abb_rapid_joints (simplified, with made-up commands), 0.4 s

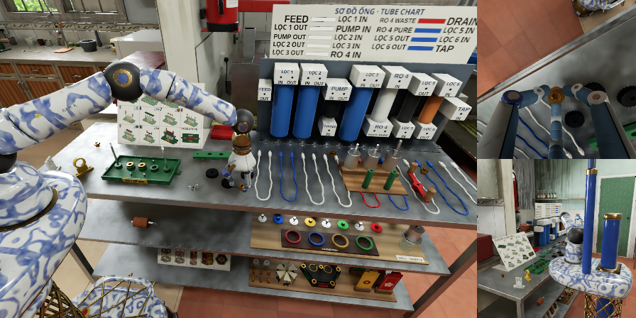R joints 49 67 -30 60 32 60 -110, 330 -546 58, -1 -1 -100, 86 52 -1, 22, tips 0 -20 146, 17 10 147, -16 9 146. Torso joints 582. Base. Camera -310 -605 649, 80 9 -59, 11 -99 0
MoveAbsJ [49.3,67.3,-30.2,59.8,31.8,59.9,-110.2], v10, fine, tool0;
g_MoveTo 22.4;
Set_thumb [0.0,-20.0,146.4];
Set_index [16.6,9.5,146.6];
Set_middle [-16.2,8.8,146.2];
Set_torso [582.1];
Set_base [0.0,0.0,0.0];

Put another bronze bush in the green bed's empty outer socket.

MoveAbsJ [43.6,55.5,-32.7,69.2,29.4,63.1,-113.3], v300, fine, tool0;
g_MoveTo 7.8;
Set_thumb [0.0,-11.0,142.8];
Set_index [5.4,3.1,141.0];
Set_middle [-6.9,3.3,141.4];
Set_base [0.1,0.0,0.0];
